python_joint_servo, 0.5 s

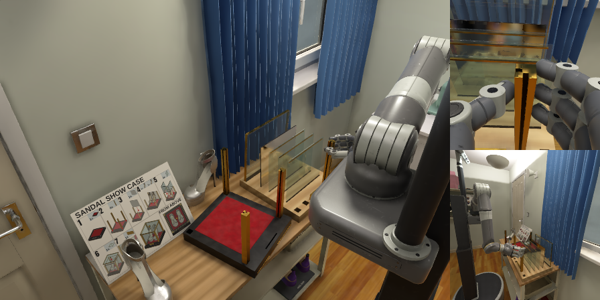R joints 87 70 2 108 76 82 -112, 351 -461 965, 94 -12 -32, -12 -99 1, 19, tips 0 -23 177, 30 20 178, 0 20 179, -30 19 179. Torso joints 963. Base. Camera -90 733 1814, 54 -61 -57, -77 -64 -4
arm.servo_j([1.524, 1.219, 0.027, 1.889, 1.327, 1.437, -1.958])
arm.gripper.move(0.019)
arm.move_thumb(0.000, -0.023, 0.177)
arm.move_index(0.030, 0.020, 0.178)
arm.move_middle(0.000, 0.020, 0.179)
arm.move_ring(-0.030, 0.019, 0.179)
torso.move(0.963)
base.move(0.000, 0.000, 0.000)

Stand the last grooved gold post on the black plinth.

arm.gripper.move(0.001)
arm.move_thumb(0.000, 0.002, 0.166)
arm.move_index(0.030, 0.009, 0.174)
arm.move_middle(0.000, 0.006, 0.174)
arm.move_ring(-0.030, 0.006, 0.174)
